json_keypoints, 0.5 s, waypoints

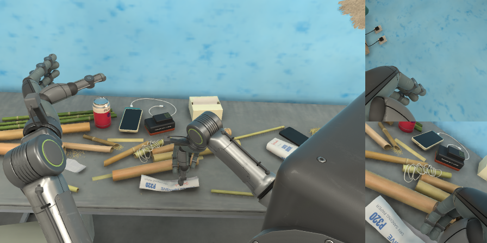R 622 -265 868, -8 20 -98, 81 -56 -18, 44, tips 18 25 148, 25 86 149, 5 86 149, -15 87 145, -33 89 130. L 703 2 1291, 24 -96 15, -97 -24 0, 114, tips 18 13 147, 25 -124 148, 5 -124 149, -15 -125 145, -33 -123 122. Camera 75 338 1641, 55 -61 -57, -71 -70 5
{"right": {"points": [631.5, -289.1, 985.5, 596.2, -247.4, 874.0, 648.1, -283.0, 862.6], "thumb": [18.2, 24.6, 148.1], "index": [24.8, 86.5, 149.2], "middle": [4.5, 86.3, 149.0], "ring": [-14.7, 86.6, 144.7], "little": [-32.9, 89.0, 130.1]}, "left": {"points": [674.2, 117.5, 1273.6, 637.9, -14.0, 1291.3, 768.1, 18.6, 1291.4], "thumb": [17.9, 12.6, 147.0], "index": [25.1, -124.1, 148.4], "middle": [4.7, -124.5, 149.1], "ring": [-14.9, -125.3, 144.7], "little": [-33.4, -123.0, 122.4]}}

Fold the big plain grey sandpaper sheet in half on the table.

{"right": {"points": [631.5, -288.2, 985.1, 598.3, -247.6, 872.8, 649.0, -282.3, 862.6], "thumb": [18.2, 26.1, 148.1], "index": [24.8, 85.0, 149.2], "middle": [4.6, 85.3, 149.0], "ring": [-14.6, 85.6, 144.7], "little": [-32.9, 89.2, 130.1]}, "left": {"points": [674.0, 118.0, 1273.5, 637.6, -13.4, 1291.2, 767.8, 19.1, 1291.2]}}
